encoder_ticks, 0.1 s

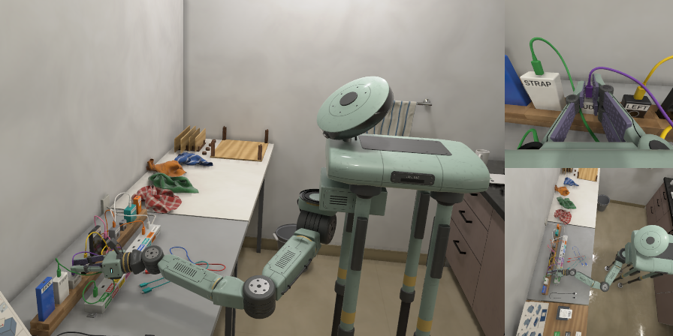R joints -69 73 86 94 -9 -32 115, 964 228 921, 98 11 -16, 11 -99 0, 11. Torso joints 618. Base. Camera 281 1556 1734, 10 -94 -31, -99 -12 4
1259,2881,3023,3113,1941,1679,3358,11,618,0,0,2048

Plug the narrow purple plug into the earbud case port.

1263,2887,3035,3107,1923,1675,3361,0,617,0,0,2048
